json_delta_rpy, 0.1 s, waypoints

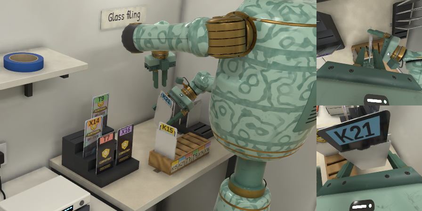R 447 -56 156, 31 71 -63, 95 -17 27, 93. L 460 -35 288, 1 -16 -99, -35 -93 14, 24. Base. Camera -607 1243 875, 59 -71 -38, -74 -67 10

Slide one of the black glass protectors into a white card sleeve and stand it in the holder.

{"right": {"position": {"x": -87.2, "y": 53.8, "z": -8.4}, "rotation": {"roll": 7.0, "pitch": 6.2, "yaw": 11.2}, "grip": 0.75}, "left": {"position": {"x": -9.5, "y": 74.0, "z": -21.0}, "rotation": {"roll": 5.1, "pitch": 2.1, "yaw": -16.4}}, "base": {"forward": 0.2, "left": -0.5, "turn_left": 0.0}}
